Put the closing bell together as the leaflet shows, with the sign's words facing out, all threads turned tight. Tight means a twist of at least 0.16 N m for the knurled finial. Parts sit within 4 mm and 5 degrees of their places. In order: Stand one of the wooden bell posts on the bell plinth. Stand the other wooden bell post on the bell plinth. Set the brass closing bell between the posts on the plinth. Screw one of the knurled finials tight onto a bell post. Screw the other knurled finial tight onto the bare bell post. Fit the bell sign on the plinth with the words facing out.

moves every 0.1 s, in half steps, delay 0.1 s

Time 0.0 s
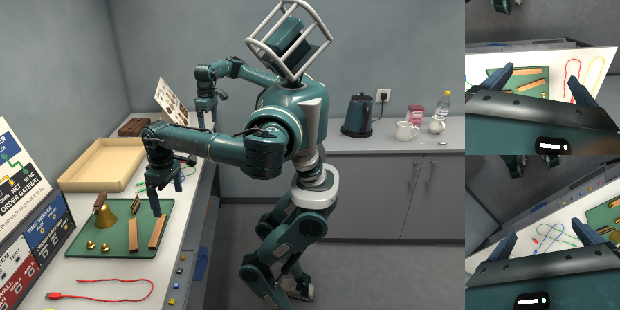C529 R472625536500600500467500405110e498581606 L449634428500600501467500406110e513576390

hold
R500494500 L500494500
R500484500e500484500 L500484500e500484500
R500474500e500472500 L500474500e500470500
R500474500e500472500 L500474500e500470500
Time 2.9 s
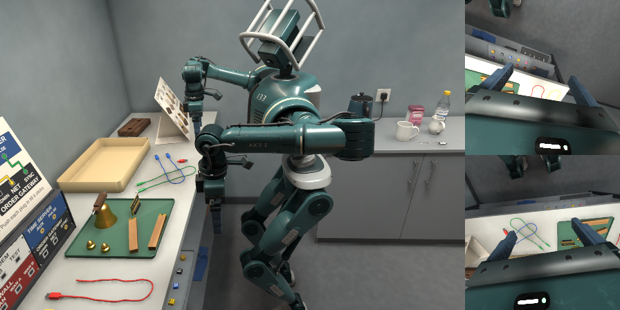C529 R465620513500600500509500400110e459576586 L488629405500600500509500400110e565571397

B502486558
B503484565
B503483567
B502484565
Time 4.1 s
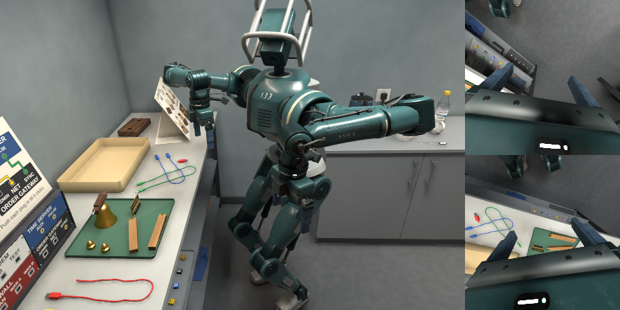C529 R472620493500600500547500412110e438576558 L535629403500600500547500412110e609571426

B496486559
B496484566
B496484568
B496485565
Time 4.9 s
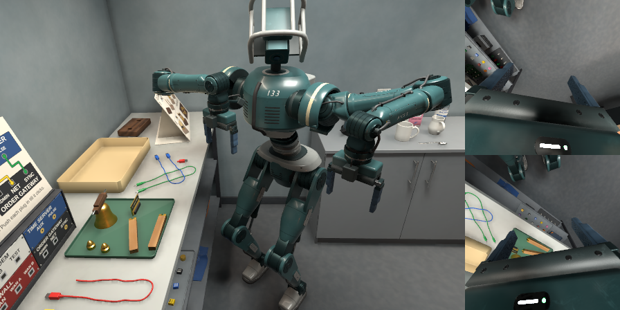C529 R488620482500600500574500433110e434576532 L578629418499600500574501433110e640571464

B499498509
B497497518
B495494534
B492491549
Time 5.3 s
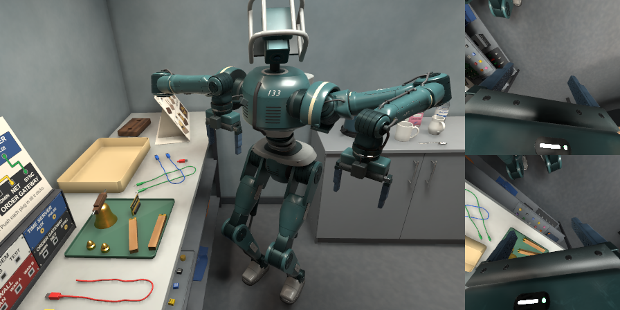C529 R491620480500600500578500437110e435576527 L585629422500600500578500437110e644571472

B490488559
B490487566
B490487568
B490488564
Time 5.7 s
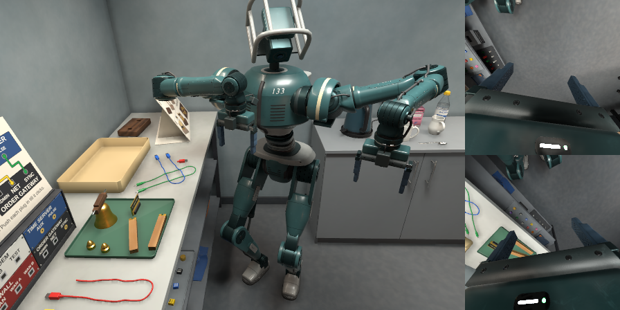C529 R504620479500600500588500453110e440576513 L606629438499600500588500452110e656571500

B491489556
B493491544
B496494530
B498497514
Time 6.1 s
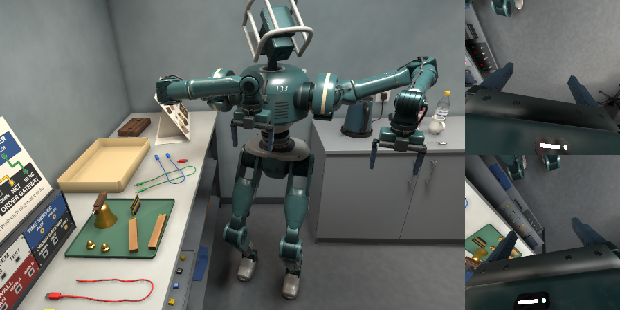C529 R515620479500600500594500467110e445576504 L622629455499600500594501467110e661571521

B495496503
B486490499
B477483499
B474480500
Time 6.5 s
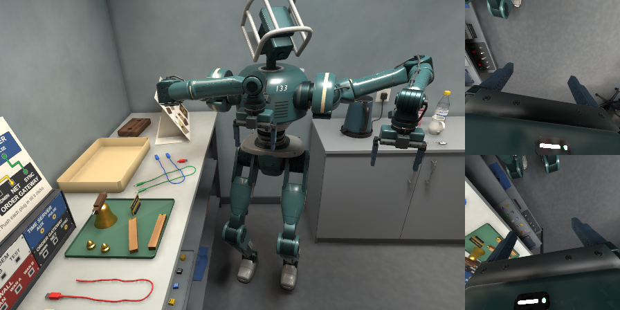C529 R514620483500600500595500468110e443576510 L622629461499600500595501468110e659571528

B479484500
B489492500
B492494500
B485488501
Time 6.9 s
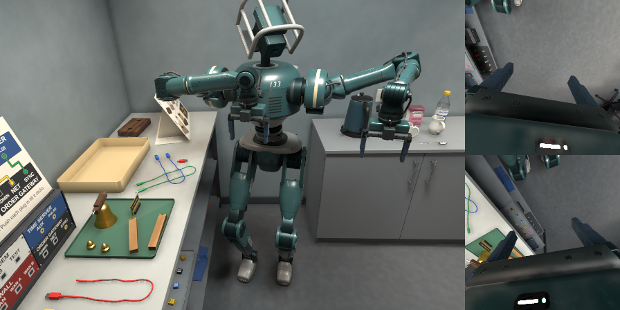C529 R511620493500600500595500468110e441576518 L619629471500600500595500468110e656571536

B476482501
B474481501
B481486500
hold
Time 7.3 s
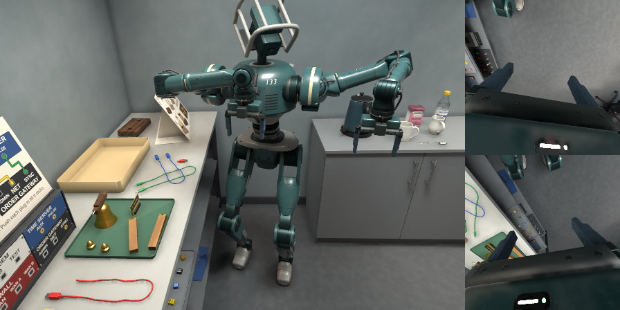C529 R507619505500600499595500469110e437576530 L615628483500600499595500468110e653571548

hold
hold
hold
hold
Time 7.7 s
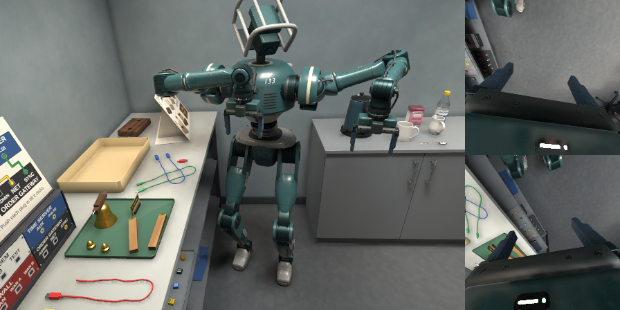C529 R507620505500600500595500469110e437576530 L615629483499600500595500468110e653571548

hold
hold
E497500
E485499
E462498
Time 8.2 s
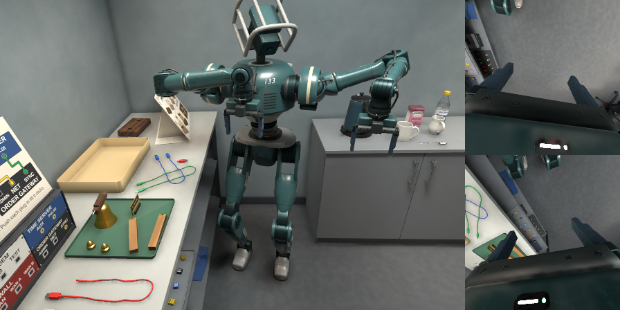C529 R507620505500600500595500469110e437576530 L615629483499600500595500468110e653571548

E434496
E406494
E380492
E360491
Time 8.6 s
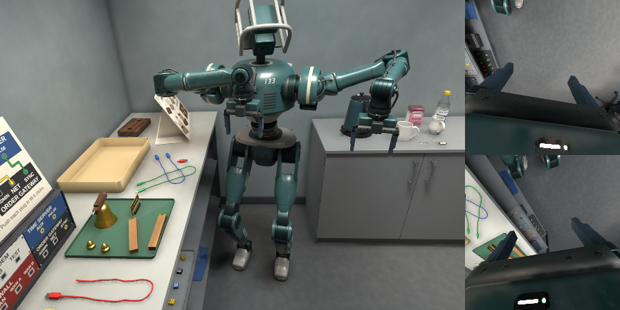C529 R507620505500600500595500469110e437576530 L615629483499600500595500468110e653571548

E344490
E334490
E331490
E335490
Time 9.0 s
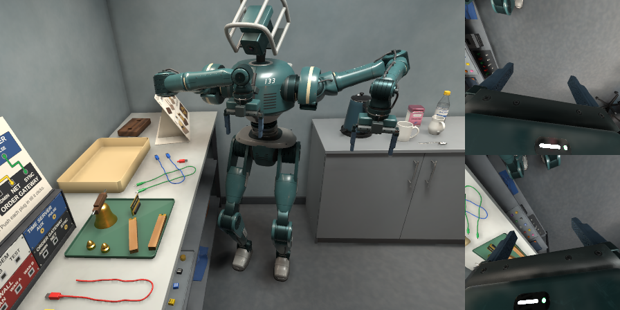C529 R507620505500600500595500469110e437576530 L615629483499600500595500468110e653571548

E345490
E361491
E382492
E408494
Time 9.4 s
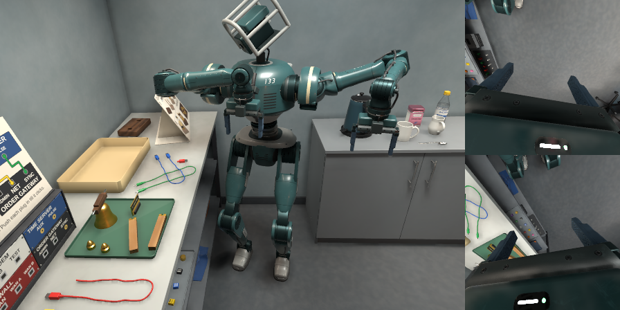C529 R507620505500600500595500469110e437576530 L615629483499600500595500468110e653571548

E438496
hold
hold
hold
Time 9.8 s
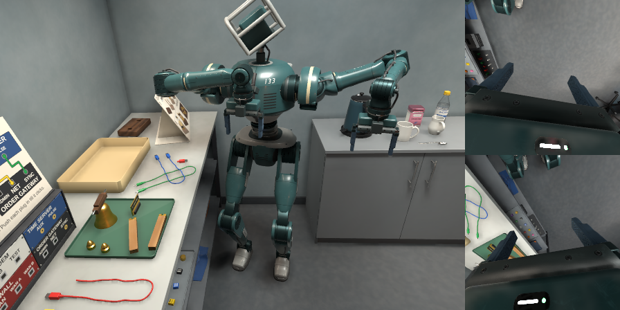C529 R507620505500600500595500469110e437576530 L615629483499600500595500468110e653571548

hold
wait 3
R484508490500504500500
R466518478498508498500
R448526468494520496500
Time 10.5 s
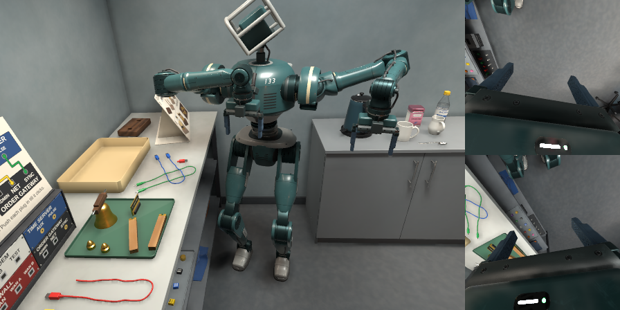C529 R505621503500600499594500467110e434578531 L615629483499600500595500468110e653571548

R438530462490532496460
R430534456488542494460
R426536450486548492460
R426534450484550490460
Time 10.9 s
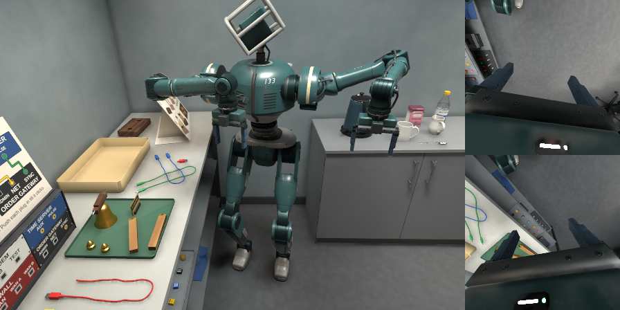C529 R490628495503600491582493444090e423583537 L615629483499600500595500468110e653571548

R426532452484552488460
R430530454486552486500
R430530454486552484500
R430532454486552482500
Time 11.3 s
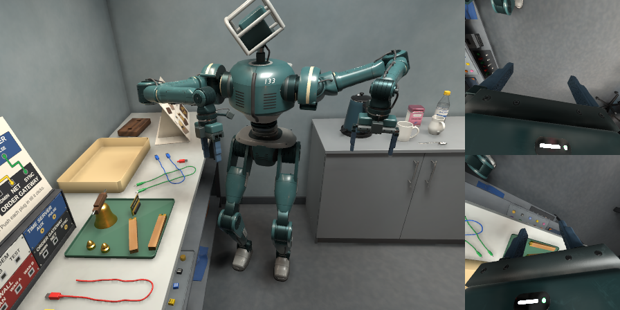C529 R474635484507597479553478418054e413590546 L615629483499600500595500468110e653571548

R432530456488550480500
R432528456488552478500
R436528456488552478500
R436528456488550476500
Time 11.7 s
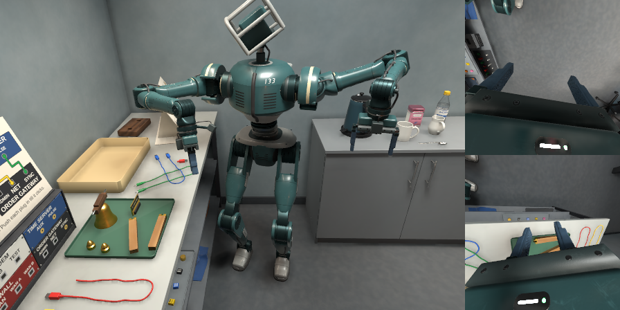C529 R459642475511594466513465407046e407596553 L615629483499600500595500468110e653571548

R434528456488550474500
R434528458490548472500
R436528458490548470500e488518522
R438528458490548468500e492518516
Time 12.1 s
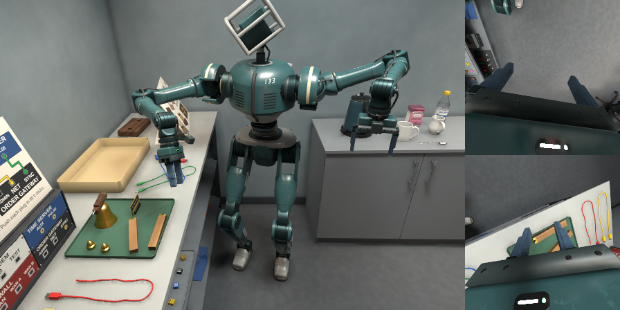C529 R445648465514588454471460413046e404602559 L615629483499600500595500468110e653571548

R436530458492548466500e496528512
R436530460492546466500
R438530460492542466500
R438532460492542462500
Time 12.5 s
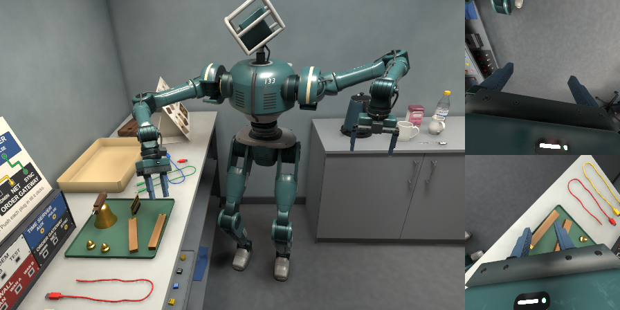C529 R431655457518580443433467433046e404608561 L615629483499600500595500468110e653571548

R440532458492542460500
R440534460492540462500
R442536462494536462500
R450538468496528470500
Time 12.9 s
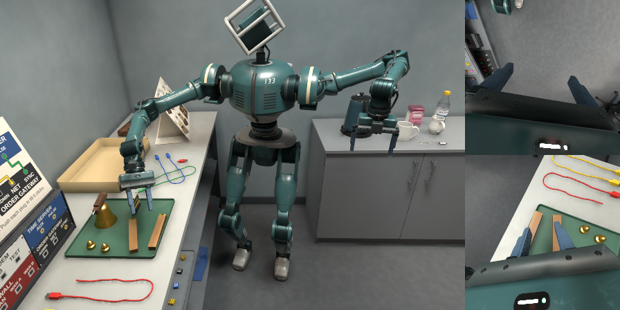C529 R418662448521571433410488459046e406616559 L615629483499600500595500468110e653571548

R462538476496520480500
R476532484498510490500
R488524492
R496514496
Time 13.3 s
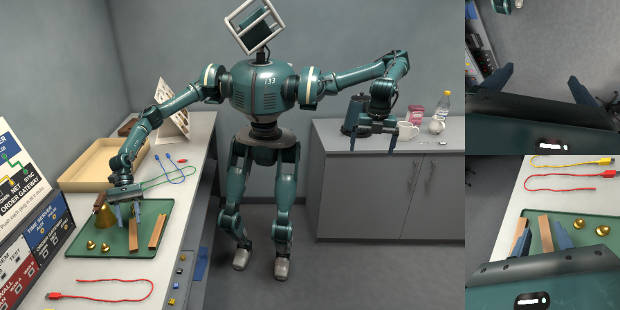C529 R410670443522567429404500471046e410620555 L615629483499600500595500468110e653571548

hold
hold
hold
hold
R500502500
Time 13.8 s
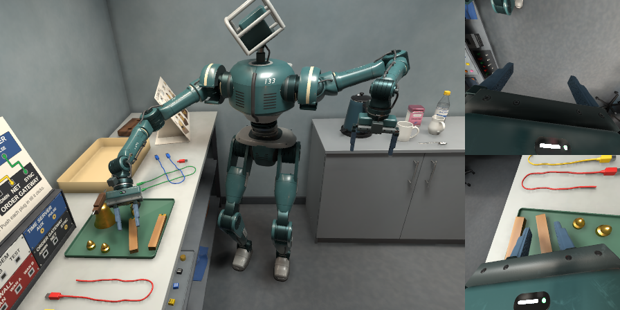C529 R410671443522567429404500470046e411621555 L615629483499600500595500468110e653571548

R500508502
R502512502
R502510502
R502510502
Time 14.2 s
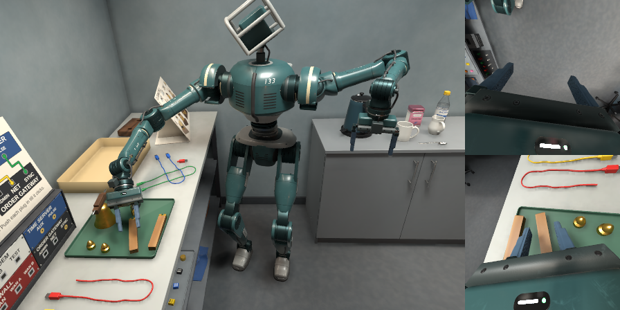C529 R410673443522567429404500470046e411622555 L615629483499600500595500468110e653571548

R500512502
R500512502
R502512500498498498500
R502510500
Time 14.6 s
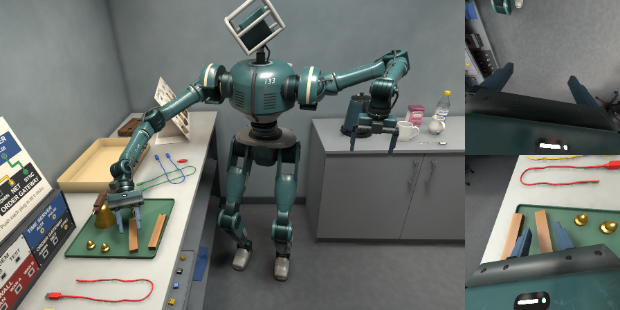C529 R410676444523567429405500470046e412623555 L615629483499600500595500468110e653571548

R502510502500500500500
R502510502
R502512502
R500512500
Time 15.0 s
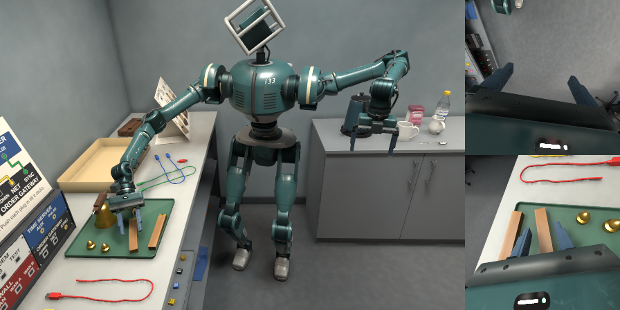C529 R411678444523567429405500470046e412624555 L615629483499600500595500468110e653571548

R500512500
R500512500
R500510500
R500510500
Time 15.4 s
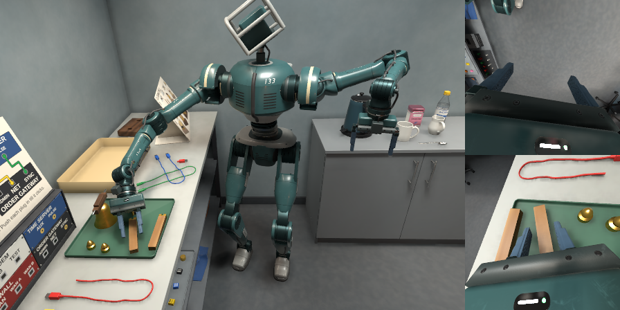C529 R411680444523567429405500470046e413625555 L615629483499600500595500468110e653571548

R500510500
R500512500
R500512500
R500510500
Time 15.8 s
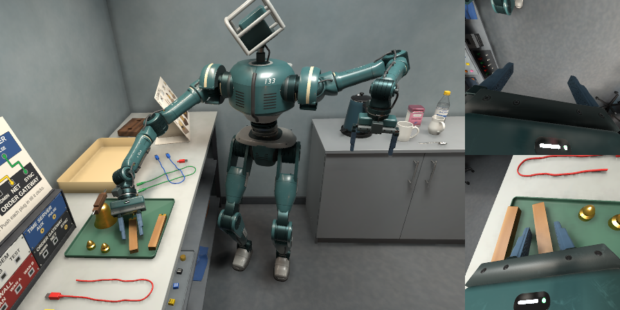C529 R411683444523567429405500470046e414627554 L615629483499600500595500468110e653571548

hold
hold
R500498500500500500460
R500500500500500500460
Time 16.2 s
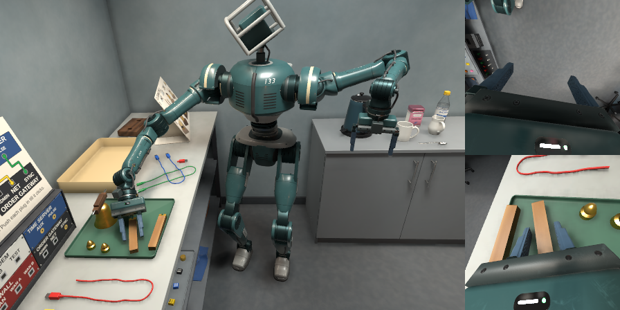C529 R411683444523567429405500470044e414627554 L615629483499600500595500468110e653571548

R498500500500500500460
R500500500500500500465
hold
hold
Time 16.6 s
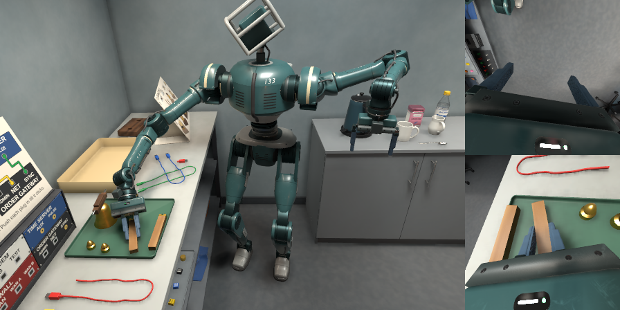C529 R411683444523567429405500470025e414627554 L615629483499600500595500468110e653571548

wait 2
R498480506
R496460514504500500500
R490446540512500498500
R484446570520500496500
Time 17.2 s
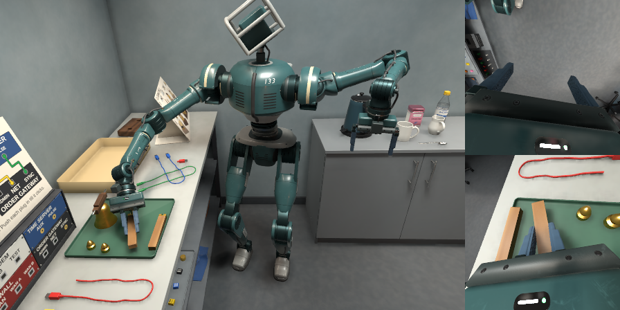C529 R410676448523569432405502470025e409622559 L615629483499600500595500468110e653571548

R476446594524502496500
R472446610526502496500
R470448616526502496500
R472454618526502496500
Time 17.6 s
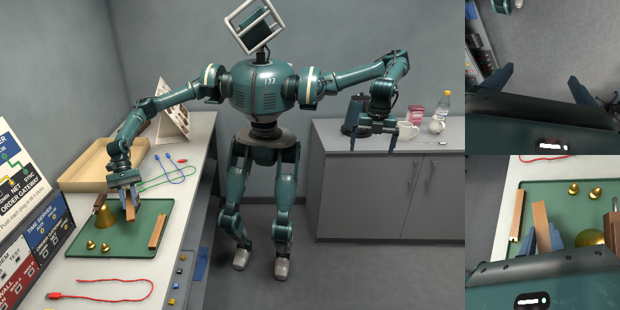C529 R404664471523580445404509473025e398612576 L615629483499600500595500468110e653571548

R472458618526502496500
R470458620526502496500
R470462620526502496500
R468464624526502498500
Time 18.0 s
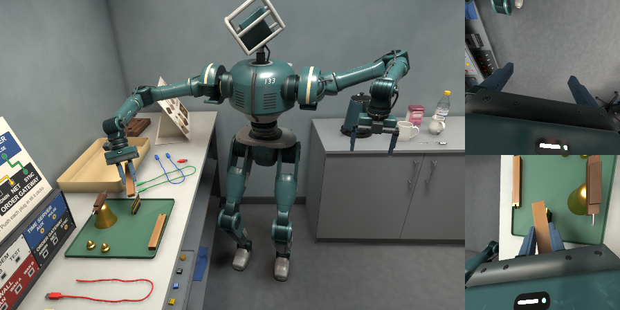C529 R398656497524588460404516478025e395604593 L615629483499600500595500468110e653571548

R468468624526502498500
R468470624526502498500
R468472626526502498500
R468474626526502498500
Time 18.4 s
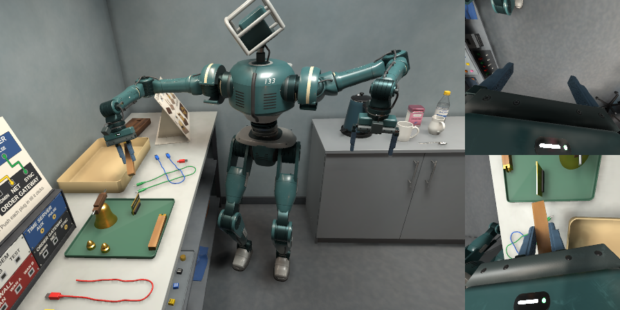C529 R391649524524594477403520484025e396598610 L615629483499600500595500468110e653571548

R468476624524504500500
R466478624524504500500
R466482628526504500500
R466484628524502502500e522488560
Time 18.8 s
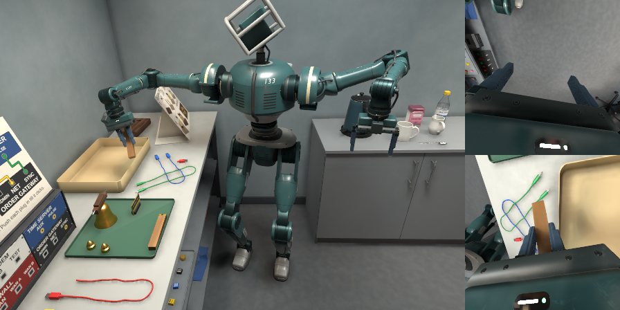C529 R384644551523597493403522491025e400593625 L615629483499600500595500468110e653571548

R466486628524502502500
R466488628524504502500
R466492626524504504500
R466492628524504504500
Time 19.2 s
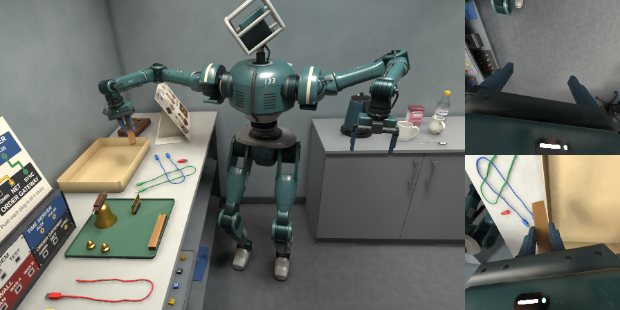C529 R377642579521597510402521498025e406590637 L615629483499600500595500468110e653571548

R466494628524504504500e530464538
R464498628524504504500e532448532
R464500624524504504500e530442522
R464500626524504506500e526450516
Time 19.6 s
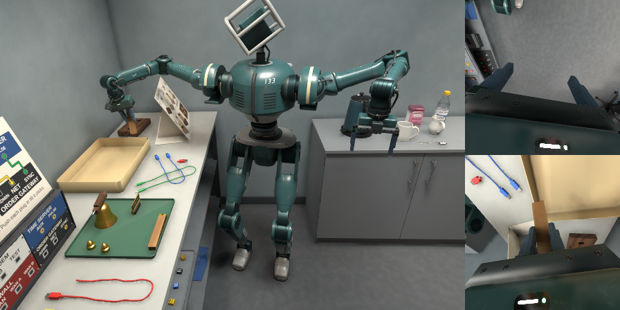C529 R369641608519595526402519505025e413580644 L615629483499600500595500468110e653571548

R466504624522504506500e522472516
R466506626522504506500
R466510624522502506500
R466514622522502506500
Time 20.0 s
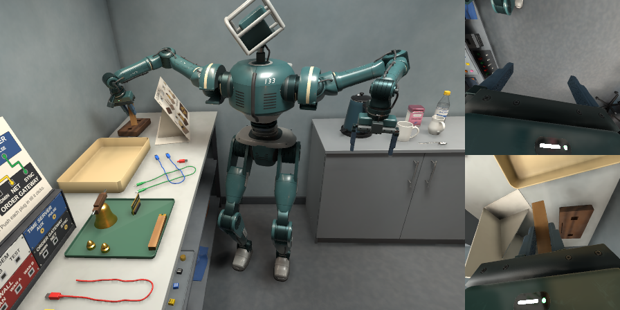C529 R362642635517590541401514510025e418575647 L615629483499600500595500468110e653571548

R466516624522504508500
R464520626522504508500e498506500
R466524622522502508500e492516498
R466528618522500508500e486522494
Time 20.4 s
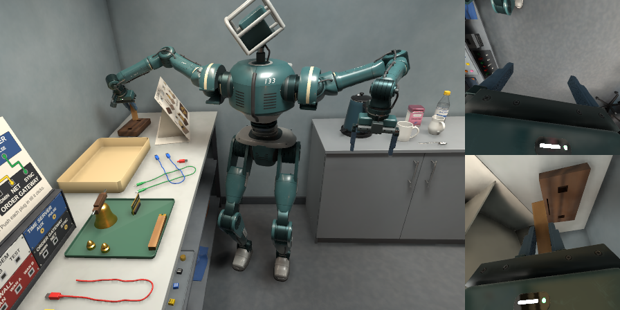C529 R355646663514582555401507514025e417576647 L615629483499600500595500468110e653571548

R466532616520502508500
R468538608518502508500
R472540590512500506500
R478538570506498504500
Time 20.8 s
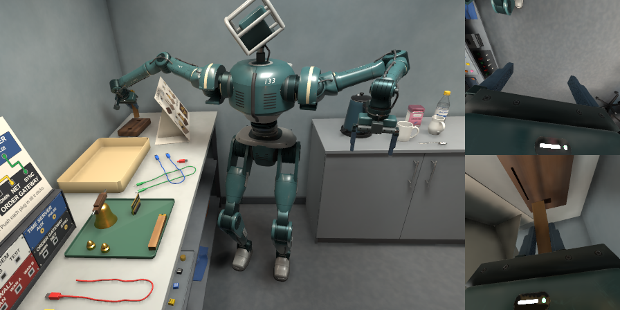C529 R349654687512575565401501516025e412584644 L615629483499600500595501468110e653571548

R486530540
R490524520
R494514506
hold
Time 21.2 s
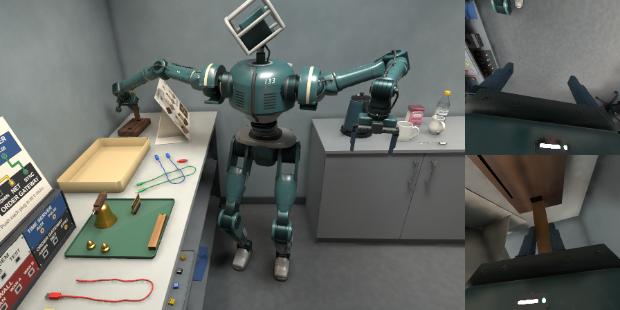C529 R347659693510575566401500515025e410589642 L615629483499600500595500468110e653571548

hold
hold
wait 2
R500502500502500500500
R502504500
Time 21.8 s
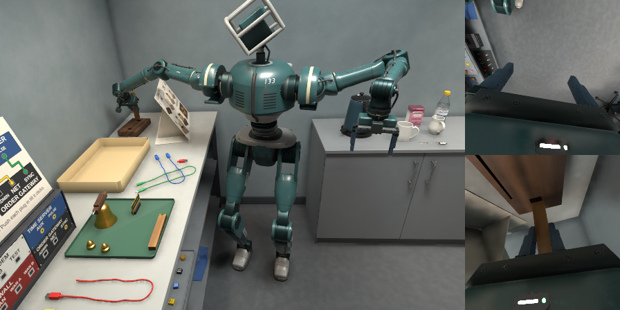C529 R347659693510575566401500515025e409589642 L615629483499600500595500468110e653571548

R504508502502500500500
R506508504502500500500
R504508500
R502506500
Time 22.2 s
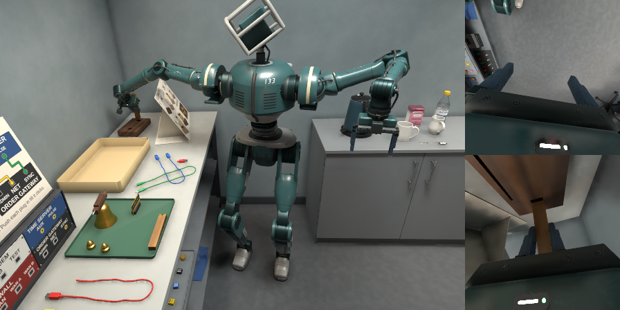C529 R348661693510574567401500515025e410589642 L615629483499600500595500468110e653571548

R500506500
R500506500
R500506498
R500506498
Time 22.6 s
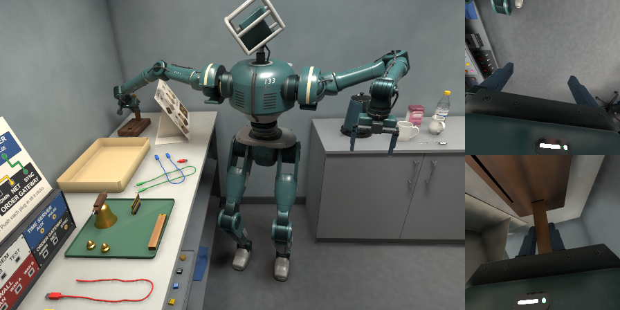C529 R348662693510574567401500515025e409590642 L615629483499600500595500468110e653571548

R500508500
R500510502
R500510500
R500510500502500500500
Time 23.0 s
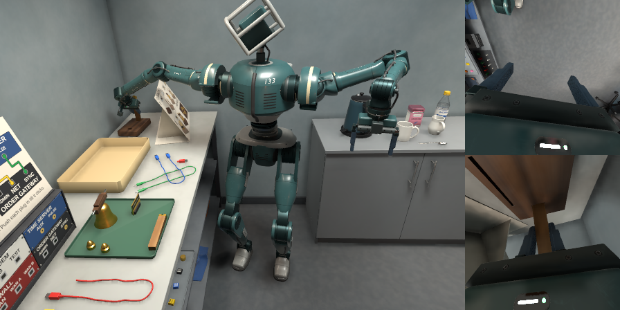C529 R348664693510574567401500515025e409591641 L615629483499600500595500468110e653571548

R500510500
R500510500
R500510502
R500510502
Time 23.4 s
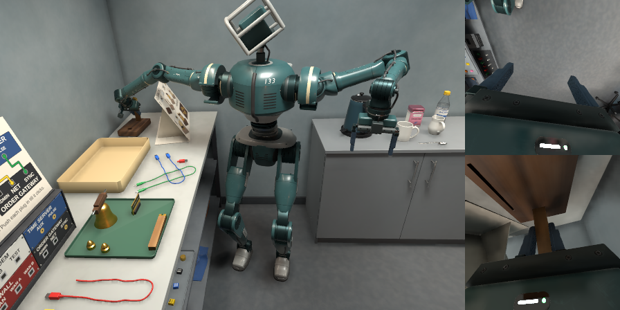C529 R348666693510573567401500515025e408593640 L615629483499600500595500468110e653571548

R500510500
R500510500
R500514500
R500502500
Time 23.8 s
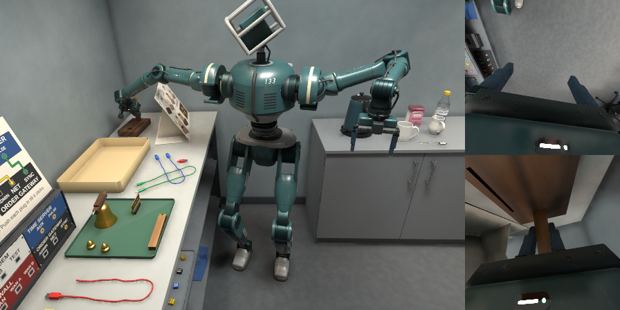C529 R348667693510573567401500515025e407594639 L615629482499600500595501468110e653571548

hold
R500502502
hold
hold
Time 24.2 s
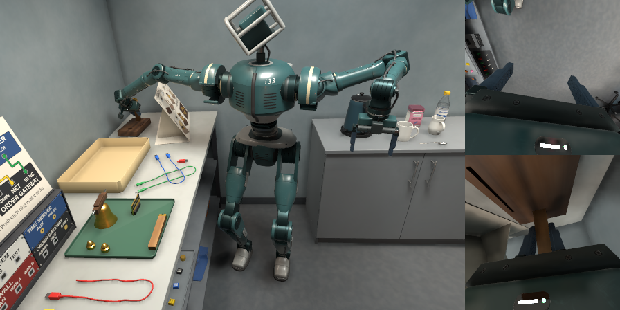C529 R348667693510574567401500515025e408593640 L615629483499600500595500468110e653571548

hold
R500500500
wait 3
R500502500500500500515
hold
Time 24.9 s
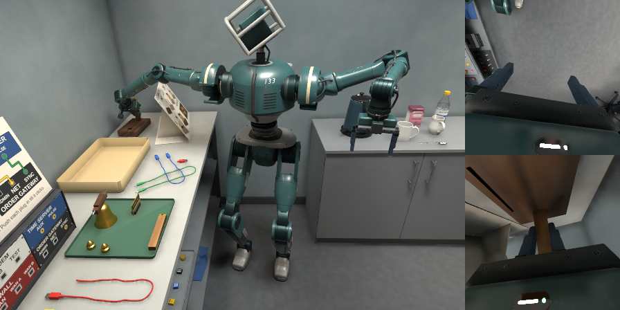C529 R348667693510573567401500515025e408593640 L615629483499600500595500468110e653571548

hold
hold
R500496498
R498484486
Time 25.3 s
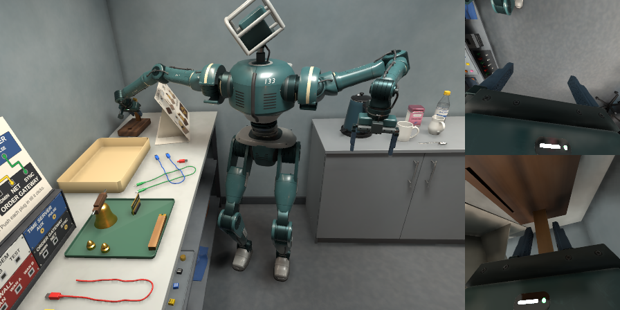C529 R348667693510573567401500515040e408593640 L615629483499600500595500468110e653571548

R498470470
R504464454
R512464436500500500506
R526472416e520458518
